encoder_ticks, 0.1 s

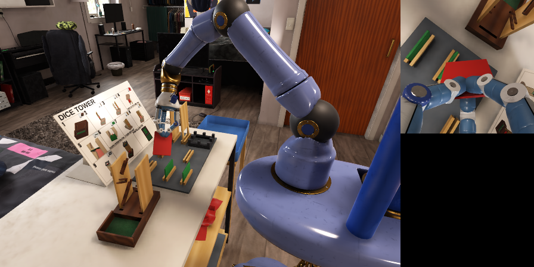R joints 16 42 -10 87 36 74 -51, 527 -70 173, -7 54 -84, 99 16 2, 1, tips 0 -7 145, 6 1 144, -9 6 146. Torso joints 590. Base. Camera 146 595 594, 30 -82 -49, -94 -34 0
2232,2526,1934,3040,2452,2894,1463,1,0,-7,145,6,1,144,-9,6,146,590,0,0,2048

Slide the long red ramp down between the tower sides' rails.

2227,2574,1933,3004,2524,2955,1582,9,0,7,136,-13,-7,131,13,-8,130,590,0,0,2048
